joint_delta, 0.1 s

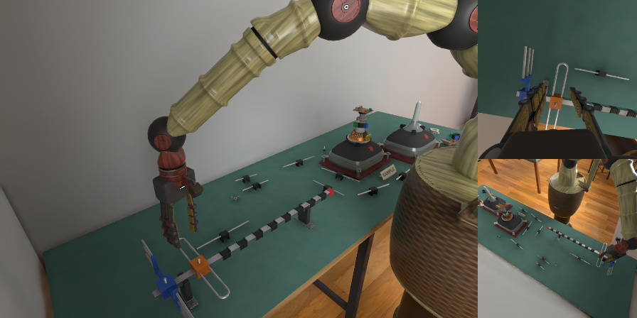R joints -56 48 24 56 1 50 38, 450 623 919, 0 1 -100, 29 -96 -1, 54. Torso joints 324. Base. Camera -126 794 1432, 75 -47 -47, -55 -83 -5

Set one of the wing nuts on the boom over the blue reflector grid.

R536474516529493483404480 B500500500
